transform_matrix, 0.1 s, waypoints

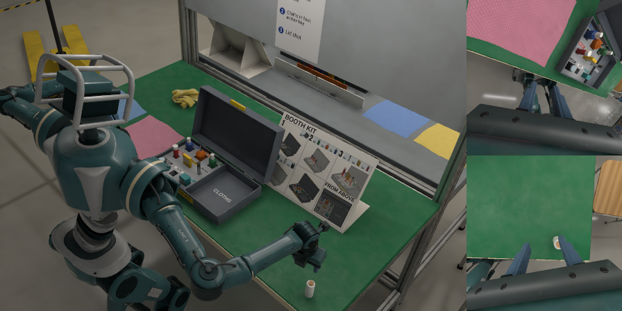R 283 -625 922, 28 3 -96, 10 -100 0, 55. L 342 337 984, 7 -47 -88, 14 -87 47, 30. Base. Camera -535 -973 2094, 60 47 -65, 63 -78 1
right matrix: 0.955 0.098 0.281 0.283 0.094 -0.995 0.029 -0.625 0.283 -0.001 -0.959 0.922; gripper: 0.055
left matrix: 0.987 0.143 0.070 0.342 0.159 -0.871 -0.466 0.337 -0.005 0.471 -0.882 0.984; gripper: 0.030
base: 0.000 0.000 0.000

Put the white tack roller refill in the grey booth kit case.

right matrix: 0.956 0.091 0.280 0.278 0.089 -0.996 0.022 -0.653 0.280 0.004 -0.960 0.912
left matrix: 0.987 0.142 0.071 0.341 0.159 -0.872 -0.463 0.337 -0.003 0.468 -0.884 0.984
base: 0.000 0.000 0.001
